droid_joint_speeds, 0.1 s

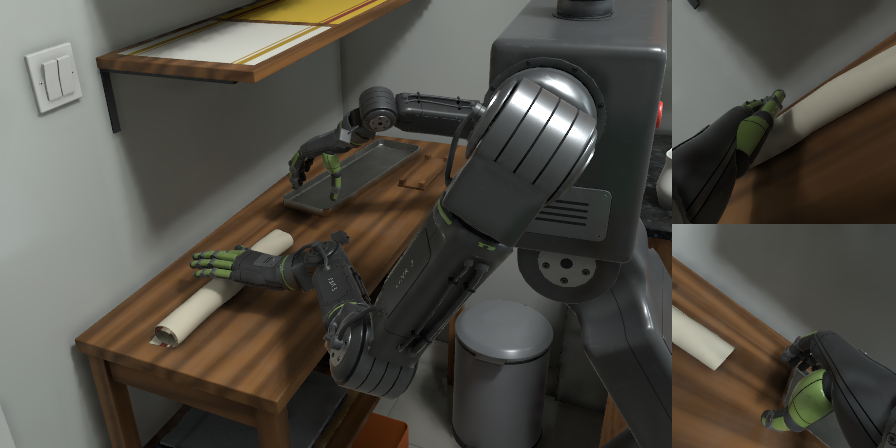R joints 19 45 -26 111 20 -66 41, 517 -287 101, 17 -2 -99, 98 -7 17, 68, tips 15 5 125, 21 88 126, 4 88 125, -12 89 122, -27 91 108. L joints 28 6 -64 76 -38 -54 82, 550 -34 -2, 50 -7 -86, -86 3 -50, 28, tips 56 -104 74, 27 -141 100, 4 -153 102, -17 -145 98, -40 -122 85. Torso joints 457. Base. Camera -39 849 680, 37 -81 -46, -92 -39 -5

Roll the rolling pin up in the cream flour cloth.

[-0.01, -0.02, -0.01, -0.04, -0.02, 0.04, 0.00, 0.29, 0.000, 0.000, 0.000, 0.000, 0.000, 0.000, 0.000, 0.000, 0.000, 0.000, 0.000, 0.000, 0.000, 0.000, 0.000, -0.19, 0.14, -0.22, 0.23, -0.19, -0.18, 0.22, 0.71, 0.000, 0.000, 0.000, 0.000, 0.000, 0.000, 0.000, 0.000, 0.000, 0.000, 0.000, 0.000, 0.000, 0.000, 0.000, 0.015, 0.000, 0.000, 0.00]
